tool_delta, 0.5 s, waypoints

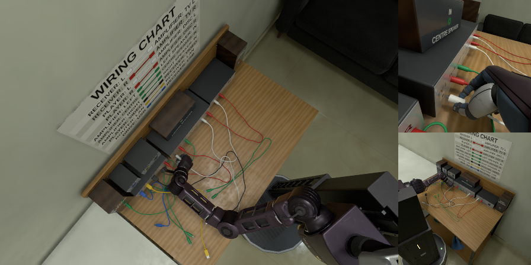R -99 1200 172, -36 88 32, 67 0 74, 3, tips 14 28 105, 14 49 106, 5 38 54, -8 36 48, -18 35 43. Base. Camera 1240, 0 97 24, 100 0 0

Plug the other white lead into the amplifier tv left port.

R508498504497499505497t501509498i501491497m500500500r500500499l500500500 B500500500
